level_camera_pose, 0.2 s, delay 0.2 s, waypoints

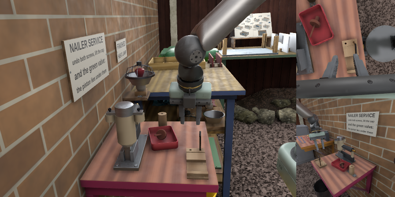R 108 297 662, 4 96 29, 98 2 -21, 35. Camera 441, -2 32 95, 100 6 0
R527574415504596529598502479035

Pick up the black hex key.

R534580418504598518597500478035
